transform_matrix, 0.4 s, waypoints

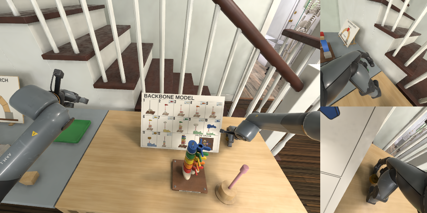R 655 -367 761, -1 1 -100, 94 -34 -1, 24, tips 17 19 107, 26 74 109, 6 43 75, -13 40 66. L 583 354 1084, 66 -39 -64, -42 -90 11, 26, tips 17 -17 108, 27 -76 110, 6 -44 75, -13 -41 66. Base. Head 3 39. Camera 136 5 1422, 77 4 -63, 5 -100 0
right matrix: 0.340 0.940 -0.010 0.655 0.940 -0.340 0.006 -0.367 0.002 -0.011 -1.000 0.761; gripper: 0.024; thumb: 0.017 0.019 0.107; index: 0.026 0.074 0.109; middle: 0.006 0.043 0.075; ring: -0.013 0.040 0.066
left matrix: 0.617 -0.424 0.663 0.583 -0.195 -0.898 -0.393 0.354 0.762 0.113 -0.637 1.084; gripper: 0.026; thumb: 0.017 -0.017 0.108; index: 0.027 -0.076 0.110; middle: 0.006 -0.044 0.075; ring: -0.013 -0.041 0.066
base: 0.000 0.000 0.000
head: 0.051 0.685

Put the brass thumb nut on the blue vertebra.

right matrix: 0.341 0.940 -0.008 0.655 0.940 -0.341 0.005 -0.368 0.002 -0.010 -1.000 0.762; gripper: 0.016; thumb: 0.017 0.024 0.107; index: 0.026 0.069 0.109
left gripper: 0.027
